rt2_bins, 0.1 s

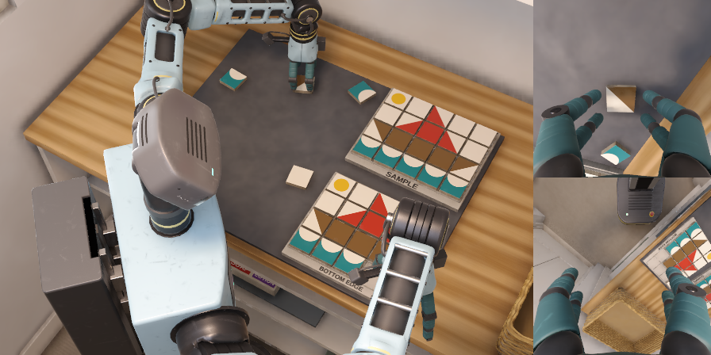R 372 -174 335, 0 0 -100, 0 100 0, 112, tips 19 -66 131, 19 66 131, -19 66 131, -19 -66 131. L 412 546 50, 0 0 -100, 38 93 0, 53, tips 18 35 130, 19 -35 131, -19 -35 131, -19 35 131. Base. Camera 76 -668 1509, 10 54 -83, 97 -24 -4

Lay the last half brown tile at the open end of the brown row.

0 128 128 128 128 128 128 0 128 128 128 128 128 128 128 128 128 128 128 128 128 128 128 127 128 128 133 128 128 128 128 128 128 128 128 128 128 128 128 128 128 128
